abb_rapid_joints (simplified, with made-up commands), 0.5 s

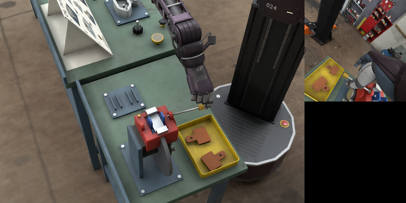R joints 98 42 -94 91 98 -54 -4, 560 -83 1051, 1 1 -100, 61 79 1, 28, tips 13 11 105, 12 67 105, 5 37 62, -9 34 55, -18 32 50. Torso joints 678. Base. Camera 1209 114 1952, -51 -29 -81, -48 88 0
MoveAbsJ [97.6,41.8,-93.7,91.3,97.8,-53.8,-3.8], v10, fine, tool0;
g_MoveTo 28.3;
Set_thumb [12.6,11.2,104.6];
Set_index [12.4,67.4,105.3];
Set_middle [4.9,36.8,62.2];
Set_ring [-8.7,34.0,55.1];
Set_little [-18.4,32.4,49.8];
Set_torso [678.2];
Set_base [0.0,0.0,0.0];

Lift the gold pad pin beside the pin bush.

MoveAbsJ [97.2,41.2,-94.0,91.0,97.6,-54.3,-3.5], v10, fine, tool0;
g_MoveTo 27.5;
Set_thumb [12.6,13.8,104.6];
Set_index [12.8,65.4,105.3];
Set_middle [4.9,37.1,62.3];
Set_ring [-8.7,34.0,55.3];
Set_little [-17.7,32.5,49.4];
Set_base [-0.1,0.0,0.0];
